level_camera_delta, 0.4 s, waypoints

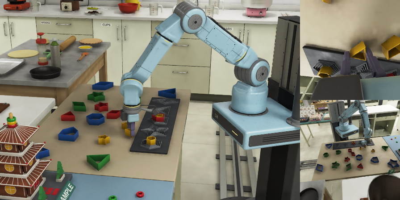R -67 700 1477, 0 100 0, -29 0 96, 33. Base. Camera 1527, 0 36 93, 100 0 0

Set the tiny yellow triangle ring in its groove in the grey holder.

R503459506500500500496 B500500500
